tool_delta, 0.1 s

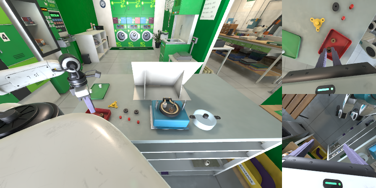R 466 185 -114, 0 100 0, -67 0 74, 128. L -272 393 356, 0 100 0, 50 0 -86, 20. Base. Head 48 39. Camera 1323, 0 63 78, 100 0 0

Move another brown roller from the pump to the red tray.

R500500500 L500500502500500500490 B500500500
